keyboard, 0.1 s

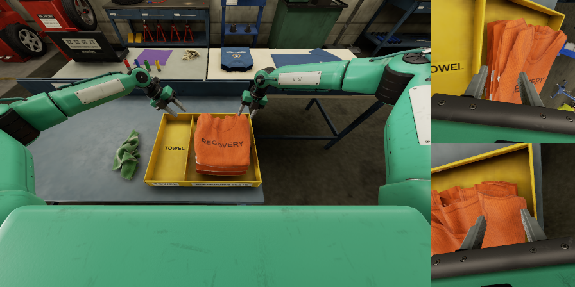R 157 536 541, -22 98 -1, 98 22 -5, 58. L -173 487 508, 57 82 -1, 82 -57 -1, 51. Base. Head 0 56. Camera 1497, 0 83 56, 100 0 0

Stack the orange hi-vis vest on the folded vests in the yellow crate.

R> a1 f7
